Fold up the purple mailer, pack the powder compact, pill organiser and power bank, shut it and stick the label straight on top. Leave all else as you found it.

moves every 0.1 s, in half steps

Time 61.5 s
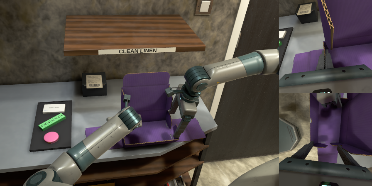C536 R548680459485597520491478597105e640601461 L492697470486574566598500521002e448660361

R500502508506504500500
R501512512508506500500
R501520514508506500500
R501528518511508501500
R501536520511508501500
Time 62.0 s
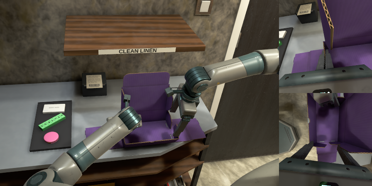C536 R548680460486596524495475597105e639601461 L492697470486574566598500521002e448660362

R499542521513506501500
R499550521
R499558519
R497564519513496501500
R497566521515492502500
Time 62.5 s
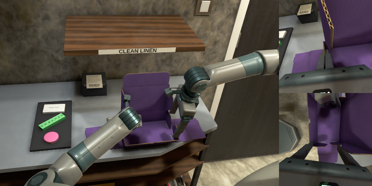C536 R547681458486597520493478597106e638601461 L492697470486574566598500521002e448660362

R497564528
hold
hold
R500506506498500500500 L498506507498500500500
R503508503498500499500
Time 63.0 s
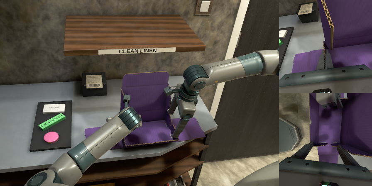C536 R546681458486598515490484598105e639602461 L491697470485574565597500522002e448660362

R500504506
hold
hold
hold
L501508498500500500500
